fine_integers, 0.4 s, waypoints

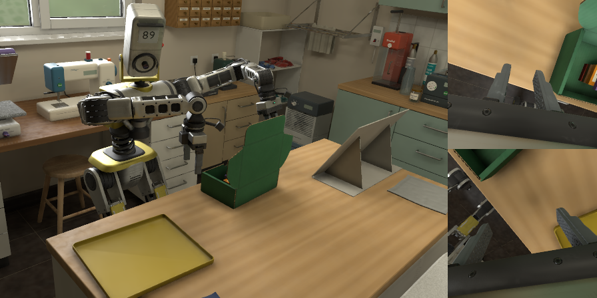R 469 -123 149, 0 0 -100, 91 -42 0, 97. L 489 314 171, 34 2 -94, 5 -100 0, 34. Base. Camera 1333 -1028 756, -58 71 -40, 75 66 8
46943,-12296,14889,-26457,-16870,-26,9681,48866,31392,17101,-30844,-718,-5429,3444,0,0,0

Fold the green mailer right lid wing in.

46934,-12036,14886,-26465,-16886,0,9681,48817,31609,17106,-30855,-719,-5458,3444,-2,2,-406
